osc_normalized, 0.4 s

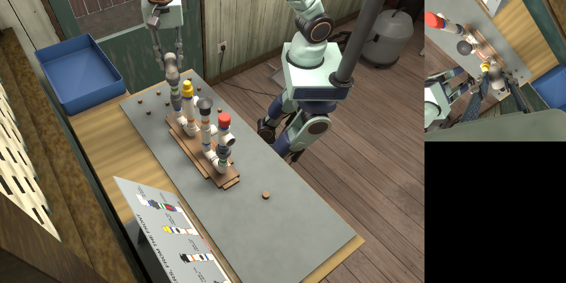R 509 293 387, 0 0 -100, 99 16 0, 34. Base. Camera 362 1001 926, 3 -61 -79, -100 -3 -1

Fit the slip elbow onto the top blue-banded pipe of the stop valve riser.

[0.088, -0.404, 0.077, -0.003, 0.007, 0.451, 1.00, 0.000, 0.000, 0.000]
